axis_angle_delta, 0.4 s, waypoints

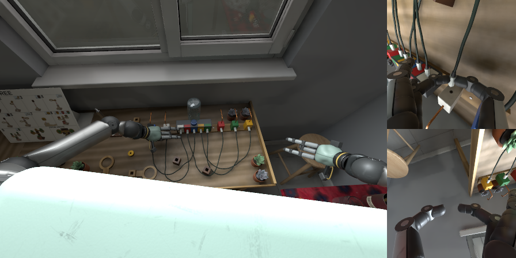R 429 -462 937, 62 12 -77, -3 99 13, 21, tips 0 -20 129, 23 102 129, 0 19 130, -23 103 129. L 460 194 803, 28 -53 -80, -15 80 -58, 6, tips 0 14 128, 23 -77 146, 0 -9 131, -23 -77 145. Base. Camera 117 7 1557, 48 6 -87, 12 -99 0

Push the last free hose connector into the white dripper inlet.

right position: 0.0 0.0 0.0; thumb: 0.0 0.0 0.0; index: 0.0 0.0 0.0; middle: 0.0 0.0 0.0; ring: 0.0 0.0 0.0
left position: 1.0 0.4 0.1; rotation: -0.06 0.59 0.80 3.7; gripper: 0.0; thumb: 0.0 -0.9 -0.5; index: 0.0 0.0 0.0; middle: 0.0 1.6 -1.1; ring: 0.0 -0.1 0.0
base: 0.0 0.0 0.0
